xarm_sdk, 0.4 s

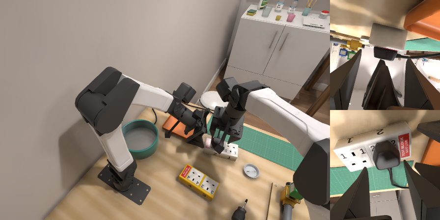R 358 52 875, 21 10 -97, -19 98 7, 59. L 342 115 855, 15 -84 -53, 98 20 -4, 74. Camera -90 40 1447, 60 35 -72, 50 -87 0
right.set_servo_cartesian([358.4, 52.0, 875.4, 176.1, 12.8, -170.2])
right.set_gripper_position(672)
left.set_servo_cartesian([342.3, 115.0, 855.3, -176.1, 58.1, 104.7])
left.set_gripper_position(834)

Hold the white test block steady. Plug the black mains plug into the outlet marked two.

right.set_servo_cartesian([361.1, 14.0, 920.0, 167.3, 13.4, -172.8])
right.set_gripper_position(796)
left.set_servo_cartesian([347.2, 131.0, 908.4, -177.0, 58.6, 104.1])
